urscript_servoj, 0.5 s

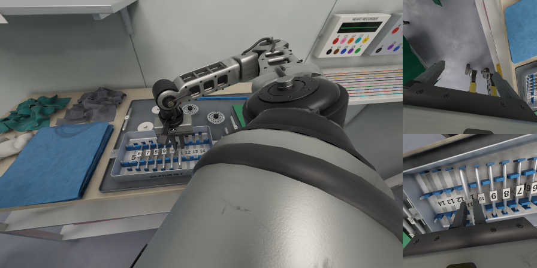R joints 64 78 -81 130 -104 83 -73, 306 -298 58, -2 -2 -100, 81 59 -3, 16. L joints 105 46 -90 85 -80 101 -140, 492 254 256, 0 0 -100, 0 -100 0, 110. Torso joints 414. Base. Head -60 48. Camera 79 -68 465, 34 -58 -74, -87 -50 0
servoj([1.1229, 1.3622, -1.4107, 2.2724, -1.8133, 1.4460, -1.2802]) # right
rq_move(219) # right
servoj([1.8321, 0.7995, -1.5740, 1.4870, -1.4022, 1.7683, -2.4360]) # left
rq_move(0) # left
set_torso([0.414])
set_base([0.000, 0.000, 0.0000])
set_head([-1.0474, 0.8362])

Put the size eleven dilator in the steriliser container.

servoj([1.0792, 1.3433, -1.4381, 2.2444, -1.8673, 1.4015, -1.2815]) # right
rq_move(225) # right
set_base([0.000, 0.000, 0.0003])
